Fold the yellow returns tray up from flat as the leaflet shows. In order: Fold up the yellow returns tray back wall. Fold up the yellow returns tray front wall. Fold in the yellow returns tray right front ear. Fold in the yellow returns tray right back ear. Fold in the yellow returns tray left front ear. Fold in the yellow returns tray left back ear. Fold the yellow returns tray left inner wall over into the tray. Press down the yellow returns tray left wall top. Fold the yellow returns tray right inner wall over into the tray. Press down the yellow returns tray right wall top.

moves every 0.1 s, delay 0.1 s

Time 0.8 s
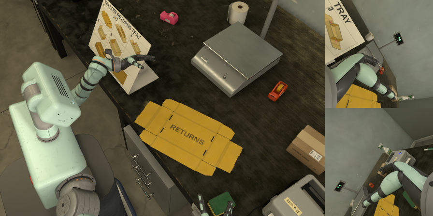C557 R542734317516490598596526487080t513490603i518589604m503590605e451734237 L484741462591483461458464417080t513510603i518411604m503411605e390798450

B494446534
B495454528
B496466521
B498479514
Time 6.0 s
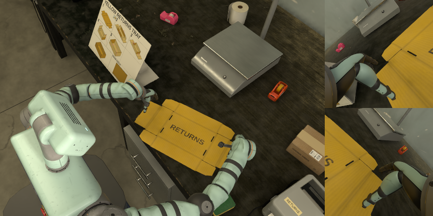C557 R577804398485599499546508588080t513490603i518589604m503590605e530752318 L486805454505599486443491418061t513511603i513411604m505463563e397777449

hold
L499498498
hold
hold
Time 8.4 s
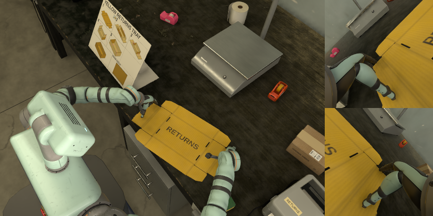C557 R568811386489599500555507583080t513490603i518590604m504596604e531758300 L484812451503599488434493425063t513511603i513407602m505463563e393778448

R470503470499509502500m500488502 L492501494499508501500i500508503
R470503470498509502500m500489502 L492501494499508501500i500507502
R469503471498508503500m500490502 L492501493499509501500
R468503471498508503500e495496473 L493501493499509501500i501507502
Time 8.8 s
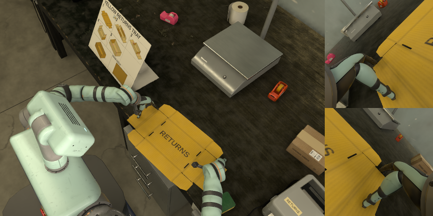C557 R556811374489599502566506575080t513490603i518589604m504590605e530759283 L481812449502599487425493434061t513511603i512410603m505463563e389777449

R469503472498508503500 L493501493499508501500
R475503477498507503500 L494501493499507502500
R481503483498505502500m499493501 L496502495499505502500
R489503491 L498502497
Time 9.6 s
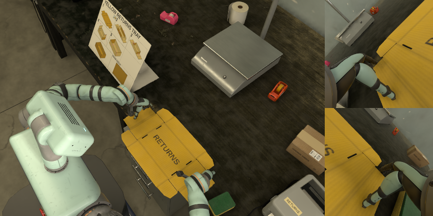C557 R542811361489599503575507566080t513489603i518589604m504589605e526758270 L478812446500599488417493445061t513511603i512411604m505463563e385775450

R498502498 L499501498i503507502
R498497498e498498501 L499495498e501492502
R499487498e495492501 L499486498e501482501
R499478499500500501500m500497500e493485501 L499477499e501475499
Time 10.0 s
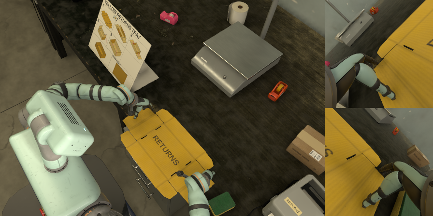C557 R542809361488599502575508566080t513489603i518589604m503585607e526757270 L478810446500599487417493445058t513511603i514416605m505463563e385774450

R498474499m500504499e493482501 L498473499500500500500i499496499e501473498
R498476499m501506499e494483502 L498476499i498494498e501475498
R499482499e494486503 L499482500e501478497
R499491500e493492503 L500490500i499497499e501484496
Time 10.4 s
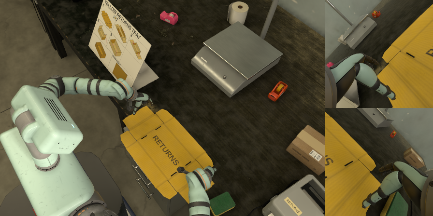C557 R541799360487599502575508566080t513489603i518589604m503588606e523750270 L477800446499599487417493445060t513511603i513413604m505463563e385763450

Rm500501499e496499502 L500498500499500501500
hold
R500499499
R500497499500500500500
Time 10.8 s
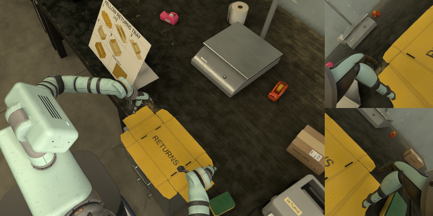C557 R541798361487599502575509566080t513489603i518589604m504589605e521748270 L478799446498599486417491445061t513511603i513411604m505463563e385759449

hold
R501500502500502500500 L499500496501504498500
R505504509501504498500 L500506489501510496500
R509506515502505497500 L500511483501515495500
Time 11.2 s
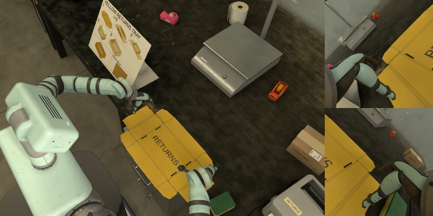C557 R542799361487599502576508564080t513489603i518589604m504589605e522748270 L478800445500599487414493449061t513511603i513411604m505463563e384759449

R511507519502505497500 L499511479502517494500
R510507521502505496500 L499508474502517494500
R508507522502506496500 L498504471501517494500
R506506523502506496500 L498499469501517494500
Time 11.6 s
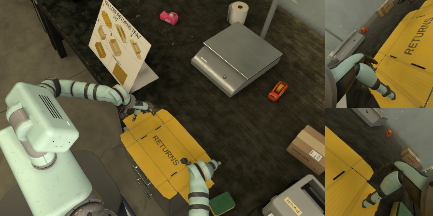C557 R547803370492600506581503558080t513489603i518589604m504589605e521753279 L478805435505599489404502472061t513511603i513411604m505463563e381762447

R503504524502506496500 L497497469501517494500
R500503525502506496500 L497495469501517494500
R497502526502505496500 L497494468501517494500
R495501526502505496500 L497495469501516494500
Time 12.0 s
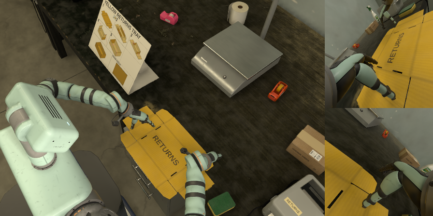C557 R549805380497600509586498551080t513489603i518589604m503589605e519758290 L478804423511599490401510495061t513511603i513411604m505463563e378763446

R494500526503506496500 L497496469501516494500
R493499526503506496500 L497497468501517494500
R492499525502505496500 L498499469501517494500
R492499524502505496500 L498501470501517494500
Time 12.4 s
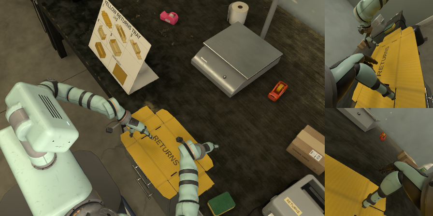C557 R546806393504599512590491543080t513489603i518589604m503589605e516762302 L477803407518598488405520523061t513511603i513411604m505463563e379763445

R491499524502506496500 L498503471501517494500
R491499523502506496500e490500527 L498505473501517494500
R493498520502505496500 L498505476501517495500
R495498514502504497500 L498504483501514496500
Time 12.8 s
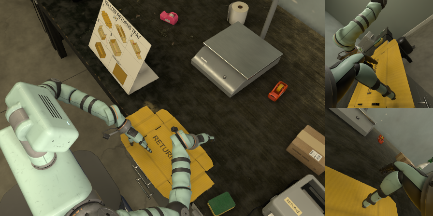C557 R543806404511598514593485535080t513489603i518589604m503589605e511763314 L476805395523596485416528547061t513511603i513411604m505463563e382763446

L499501492
R499498500
hold
hold
hold
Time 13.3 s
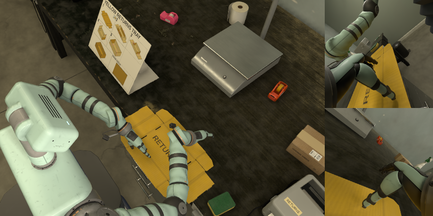C557 R542806407513598515593483532080t513489603i518589604m503589605e509763318 L476806392524596484422529555061t513511603i513411604m505463563e384761447

hold
R500499499
R501499498
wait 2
R499498499
hold
Rt512507502i501505498m500502500
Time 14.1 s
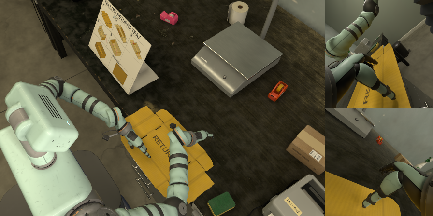C557 R542806407513598515593483532080t513489603i518589604m503589605e509763318 L476806392524596483422529555061t513511603i513411604m505463563e384761447

Rt538530499i502512494m500511498
Rt549555485i503524484m500526492
Rt534573467i504524482m500532485
Rt503570461i503520483
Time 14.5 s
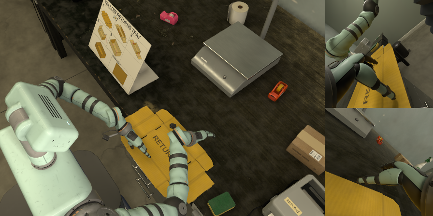C557 R542806407513598515593483532067t559527597i520605596m503609601e509763318 L476806392524596483422529555061t513511603i513411604m505463563e384761447

Rt485546472i502511489m500512490
Rt484521489m500507493
Rt490507498i500497502m500502498
Rt498501500i499479510m500487509
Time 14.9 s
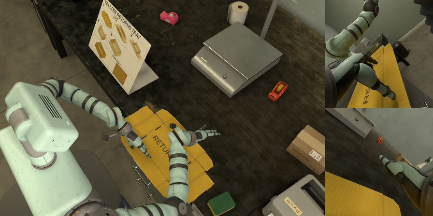C557 R542806407513598515593483532026t552584564i522617585m503627587e509763318 L476806392524596483422529555061t513511603i513411604m505463563e384761447

Rt501498502i498461507m501463514
Rt505495503i498458497m501453507
Rt502497502i499475493m500462498
Rt502498501m500481495
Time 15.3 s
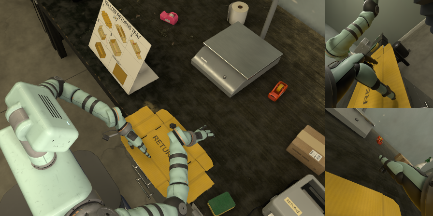C557 R542806407513598515593483532000t553582566i520574592m504585599e509763318 L476806392524596483422529555061t513511603i513411604m505463563e384761447

Ri500496498m500492496
Rm500496497
R499499499
R498508498 L498503497
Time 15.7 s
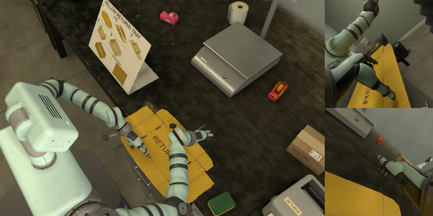C557 R542806407513598515593483532000t554581567i520568589m504572594e509763318 L476806392524596483422529555061t513511603i513411604m505463563e384761447

R496518497 L497507495
R495519496 L497508496
R494515496 L499508498
R493509494 L500507499
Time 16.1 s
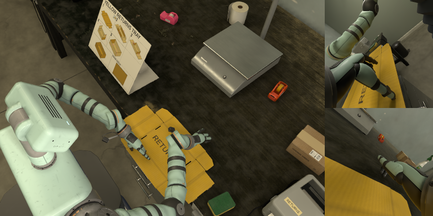C557 R541813406513598515593483532000t554581567i520567588m504571593e507765317 L475809391524596483422529555061t513511603i513411604m505463563e384763446

R492503493 L499506500
R490501491 L499503499
R487499489e500504490
R486498489
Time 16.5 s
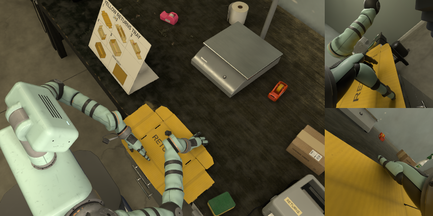C557 R537815403513598515593483532000t554581567i520567588m504571593e506768314 L475812391524596483422529555061t513511603i513411604m505463563e384764445

R488499491 L501497499501500500500
R493499494 L510487502504503503500
L522477506507507507500
L535483513508509510500
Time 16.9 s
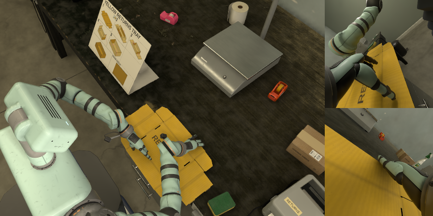C557 R533815400513598515593483532000t554581567i520567588m504571593e505770311 L478808392520597487423524559061t513511603i513411604m505463563e387762446

L545495519508509511500e561475505
L545502520509509510500
L538507519509508509500
L523510513505504505500
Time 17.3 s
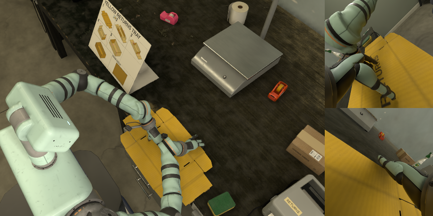C557 R533816400513598515593483532000t554581567i520567588m504570593e505770311 L494807400505600496429507570061t513511603i513411604m505463563e411752449

L508510505501501502500
L499510502
R498498499500499497500 L496511503501500501500
R498491498498495500500i499499499 L496511503
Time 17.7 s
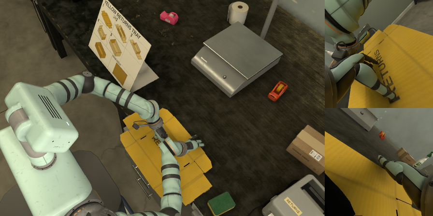C557 R533815400511598515594485532000t554581567i520569589m504571593e505770311 L500812403501600500432501573062t513511603i513410603m505463563e418752446

R498482497495491502500 Lt499499500
R495477494494488503500i499498498 Li500502501
R491478491493487503500i500498498 Li499503501
R488480487493487503500 Lt498499500
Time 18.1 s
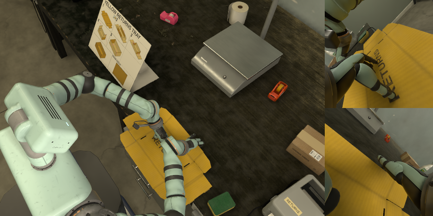C557 R531809397505600508588492546000t554581567i519569589m504571593e509767308 L500812404500600501432500573062t514511603i513409603m505463563e419751446

R486482485493487503500e511491486 Li499504501
R483487484495487503500i500496498e509493484
R482493484497489502500e506497482 Li499505501
R482499485499492501500i500495498
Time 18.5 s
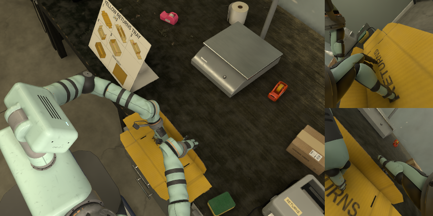C557 R524803390500600500578500563000t554581567i519570589m504571593e513764302 L500812404500600501432500573062t513511603i513409603m505463563e419751446

R483503487500496501500i500495498 Lt498498500
R486506489i500494498 Li499506502
R489508492500499500500i500494498 Li499507502
R500500499504497498500 Li499509502
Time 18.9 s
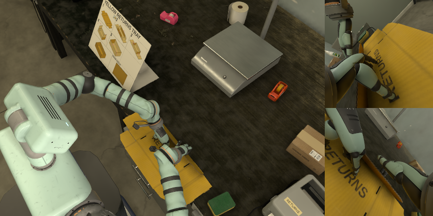C557 R518805385500600500574500567000t554581567i519568587m504571593e512766296 L500812403500600501432499573062t513511602i513409603m505463563e419751446

R512489505509495496500 Lt498497500i500511503
R513475505512493495500 Lt498496501i500513504
R508466502513493496500i500498500 Lt498495501i500515504
R503475500509496497500i500501501 Lt498493501i500517504
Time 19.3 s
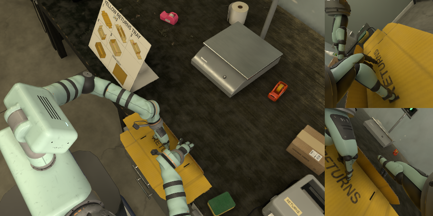C557 R522798386505599514568487572000t554581567i519564586m504571593e514764290 L500812403500600501432500573063t513512602i513409603m505463563e419751446

R501490500i500503502
hold
hold
Ri500501500
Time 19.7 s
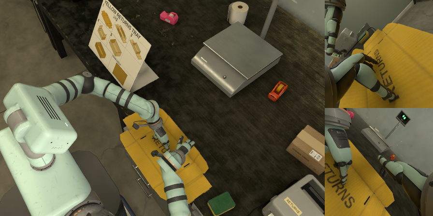C557 R522794386506598520566481573000t554581567i519567588m504571593e516762287 L500812404500600501432500573062t513511602i513410603m505463563e419751446

Lt497494501
R501499501
R501499502
hold
Lt497494501
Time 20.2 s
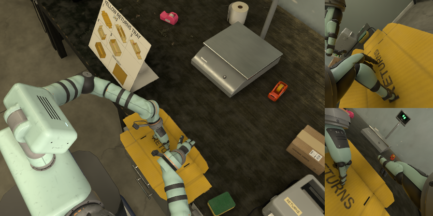C557 R523794386506598520566481573000t554581567i519567588m504571593e516762287 L500812404501600501432500573062t513511602i513411603m505463563e419751446

R500499501
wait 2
Rt504495504i500502504m500498500
Rt510474517i498507512m500490497
Rt499447531i495515515m500474485
Rt471428533i495515511m501471475
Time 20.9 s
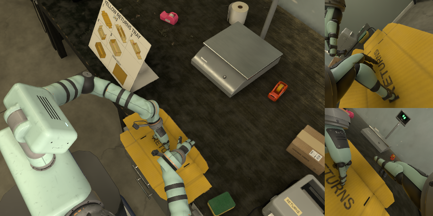C557 R523794386506598520566481573000t561566578i518573597m504564591e516762287 L500812404501600501432500573062t513511602i513411603m505463563e419752446

Rt455434520i495511503m503479475
Rt462459507i498505500
Rt480478498
Rt493490498m500499497
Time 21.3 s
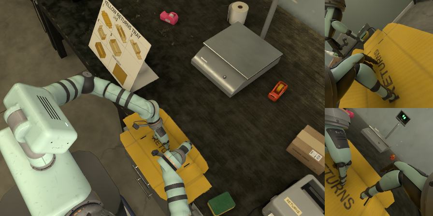C557 R523794386506598520566481573052t524499606i513588604m505538565e516762287 L500812404501600501432500573062t513511602i513411603m505463563e419752446

Rt494496498m500499498
Lt496494501
hold
hold
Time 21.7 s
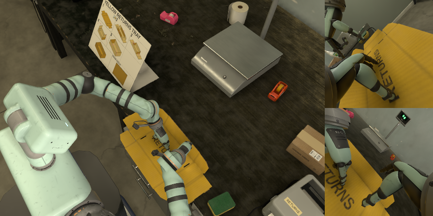C557 R523794386506598520566481573060t514490603i513589604m505537562e516762287 L500812404501600501432500573062t513511602i513411603m505463563e419752446

Rt499499500 Li501515504
hold
hold
Li501515503
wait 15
R486501492502498499500t500509501i500492501 Lt495494501
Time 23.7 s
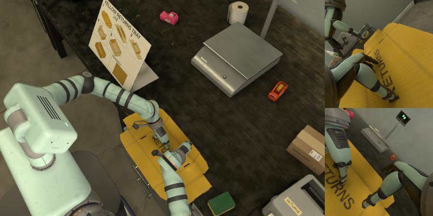C557 R523794386506598520566481573061t513489603i513589604m505536562e516762287 L500812404501600500432500573062t513511602i513411604m505463563e419752446

R472502484504497498500t500512498i499487494e491508479
R465503479505498498500t500515492i500485489e486511476
R463505477505498498500t500513488i500490488e482514475
R461507478505497498500t500509498i500496501m500500499e479514474
